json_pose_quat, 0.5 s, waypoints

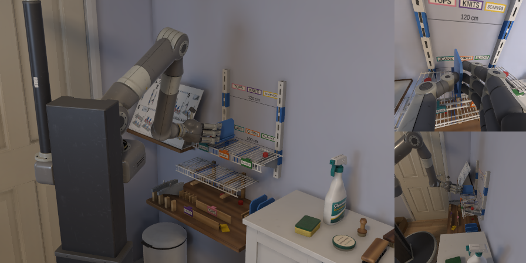R 648 -237 389, 72 -67 -20, -68 -73 1, 0, tips 0 -13 176, 30 10 178, 0 10 178, -30 11 178. Base. Camera -1366 -697 1131, 91 25 -34, 26 -97 0
{"arm": {"position": [0.648, -0.237, 0.389], "rotation": [0.235, 0.722, -0.279, 0.588], "gripper": 0.000, "thumb": [0.000, -0.013, 0.176], "index": [0.030, 0.010, 0.178], "middle": [0.000, 0.010, 0.178], "ring": [-0.030, 0.011, 0.178]}, "base": [0.000, 0.000, 0.000]}

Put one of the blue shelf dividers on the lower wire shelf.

{"arm": {"position": [0.659, -0.244, 0.384], "rotation": [0.232, 0.724, -0.274, 0.589], "thumb": [0.000, 0.014, 0.161], "index": [0.030, -0.004, 0.171], "middle": [0.000, -0.007, 0.171], "ring": [-0.030, -0.004, 0.171]}}
